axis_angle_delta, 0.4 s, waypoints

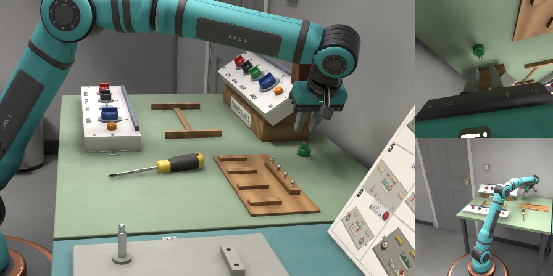R 865 40 70, -18 49 -85, -94 -33 1, 23. Base. Camera 774 -1249 448, -10 95 -31, 99 11 4

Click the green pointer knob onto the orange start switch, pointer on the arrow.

position: 0.4 0.0 -3.8; rotation: 0.53 -0.79 0.32 0.5
base: 0.0 0.0 0.0
